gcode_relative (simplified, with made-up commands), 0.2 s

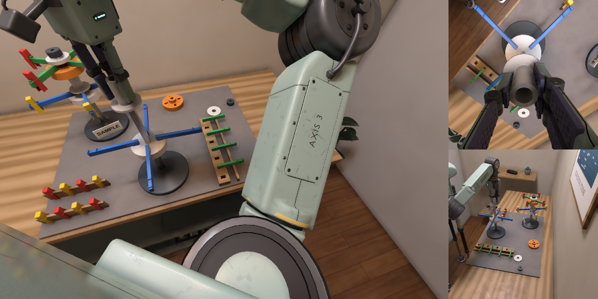R 440 303 330, 0 0 -100, 16 99 0, 25. Base. Camera 225 24 539, 56 19 -81, 33 -95 0

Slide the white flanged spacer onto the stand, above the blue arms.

G91 G1 X-0.1 Y0.1 Z-4.9 A0.0 B0.0 C0.0 S0.2
